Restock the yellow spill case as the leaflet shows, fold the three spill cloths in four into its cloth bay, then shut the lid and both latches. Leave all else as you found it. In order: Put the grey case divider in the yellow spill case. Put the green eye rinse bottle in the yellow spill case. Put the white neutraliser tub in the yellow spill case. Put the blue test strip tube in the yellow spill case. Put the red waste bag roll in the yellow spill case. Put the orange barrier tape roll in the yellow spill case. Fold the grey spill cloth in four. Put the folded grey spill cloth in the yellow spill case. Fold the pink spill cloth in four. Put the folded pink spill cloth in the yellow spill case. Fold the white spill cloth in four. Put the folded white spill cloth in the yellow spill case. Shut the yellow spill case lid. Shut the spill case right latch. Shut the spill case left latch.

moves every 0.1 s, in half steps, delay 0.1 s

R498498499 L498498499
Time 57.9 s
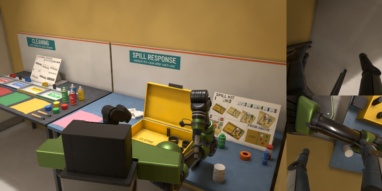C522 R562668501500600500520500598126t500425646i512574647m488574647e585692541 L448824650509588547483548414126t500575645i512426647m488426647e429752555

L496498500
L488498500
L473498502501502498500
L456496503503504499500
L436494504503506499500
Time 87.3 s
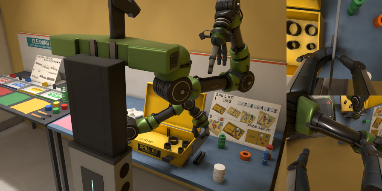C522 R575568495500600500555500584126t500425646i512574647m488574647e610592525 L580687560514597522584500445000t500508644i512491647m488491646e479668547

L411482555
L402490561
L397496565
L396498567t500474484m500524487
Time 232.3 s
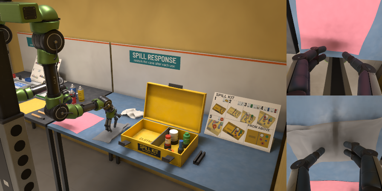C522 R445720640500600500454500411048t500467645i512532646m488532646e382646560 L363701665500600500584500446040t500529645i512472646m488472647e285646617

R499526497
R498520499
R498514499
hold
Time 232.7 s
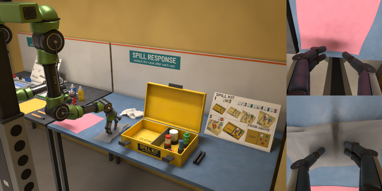C522 R445724639500600500454500411048t500467645i512532646m488532646e382646561 L363701665500600500584500446040t500529645i512472646m488472647e285646617

hold
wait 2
Rt500504500i500496500m500495500
hold
Rt500504500
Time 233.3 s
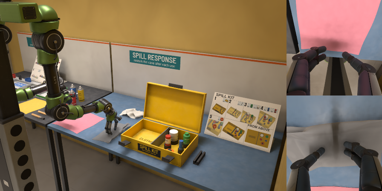C522 R445724639500600500454500411046t500468645i512531646m488531646e382646561 L363701665500600500584500446040t500529645i512472646m488472647e285646617

Rt500504500i500496500m500496500
Rt500504500i500496500m500496500
Rt500504500m500496500
Rt500504500i500496500m500496500
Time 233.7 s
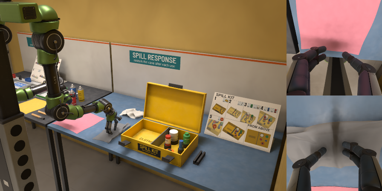C522 R445724640500600500454500411038t500472645i512527646m488527646e382646561 L363701665500600500584500446040t500529645i512472646m488472647e285646617

Rt500504500i500496500m500496500
Rt500504501m500496501
Rt500504501i500496501m500496501
Rt500504501m500496501
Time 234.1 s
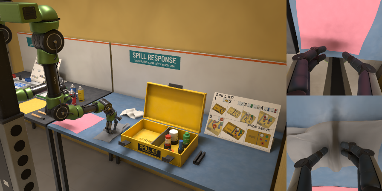C522 R445724640500600500454500411030t500476645i512523646m488523646e382646561 L363701665500600500584500446040t500529645i512472646m488472647e285646617

Rt500505500i500496500m500495500
Rt500506500i500495500m500495500
Rt500506500i500495500m500495500
Rt500505500i500495500m500495500
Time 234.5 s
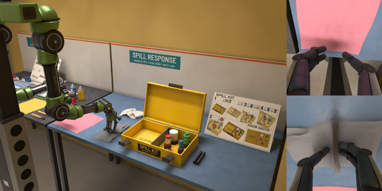C522 R445723640500600501454500411020t500482646i512519646m488518647e382646561 L363701665500600500584500446040t500529645i512472646m488472647e285646617

Rt500505500i500495500m500495500
Rt500505500i500495500m500495500
Rt500505500i500495500m500495500
Rt500501500i500495500m500495500
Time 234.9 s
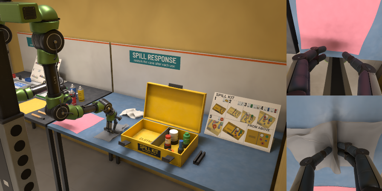C522 R445723640500600501454501411011t500486646i512515647m488514647e382646561 L363701665500600500584500446040t500529645i512472646m488472647e285646617

Ri500495500m500494500
Ri500495500m500494500
Rt500499500i500495500m500494500
Ri500495500m500494500
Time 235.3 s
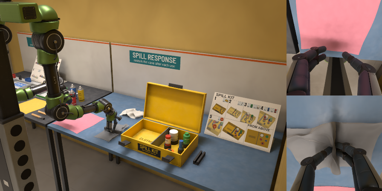C522 R445723640500600500454500411005t500487646i512509647m488509647e382646561 L363701665500600500584500445040t500529645i512472646m488472647e285646617

Ri500495500m500494500
Ri500495500m500494500
Ri500494500m500499500
Rt500504498i500497498m500496498
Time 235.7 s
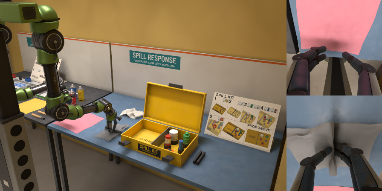C522 R445723639500600500454500411002t500485646i512505647m488504647e382646561 L363701665500600500584500445040t500529645i512472646m488472647e285646617

Rt500513495i500491495m500490495
Rt500520490i500486492m500484492
Rt500522489i500485492m500483491
Rt500521490
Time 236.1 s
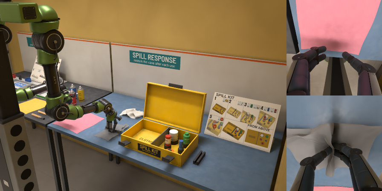C522 R445724640500600500454500411000t500487645i512503646m488504646e382646561 L363701665500600500584500446040t500529645i512472646m488472647e285646617

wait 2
R497500498
R498496496
R498490496
R498482496
R499476497
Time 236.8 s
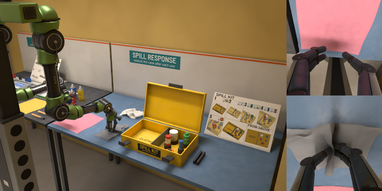C522 R445723639500600500454500411000t500488644i512503646m488503646e382646560 L363701665500600500584500446040t500529645i512472646m488472647e285646617

R498472499
R498472499
R498472499
R500476500
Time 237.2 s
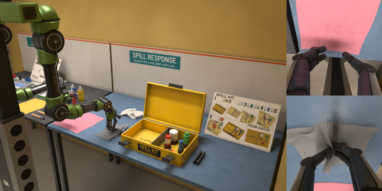C522 R445719639500600500454500411000t500488644i512503646m488503646e381646560 L363701665500600500584500446040t500529645i512472646m488472647e285646617

R500480500
hold
hold
hold
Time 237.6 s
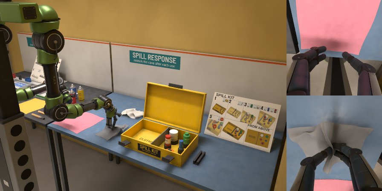C522 R445716639500600500454500411000t500488644i512503646m488503646e381646559 L363701665500600500584500446040t500529645i512472646m488472647e285646617

hold
R499494497
R499488497
R499478497
R501468498
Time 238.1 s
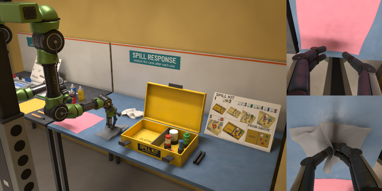C522 R445715639500600500454500411000t500488644i512503646m488503646e381646559 L363701665500600500584500446040t500529645i512472646m488472647e285646617

R501458498
R502452497
R504446498
R504444498
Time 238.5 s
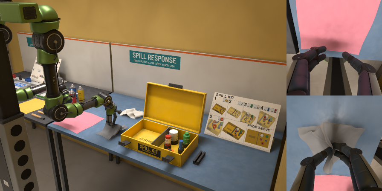C522 R446709639500600500454500411000t500489644i512503646m488503646e381646559 L363701665500600500584500446040t500529645i512472646m488472647e285646617

R504444498
R501444498
R501444498
R501444498
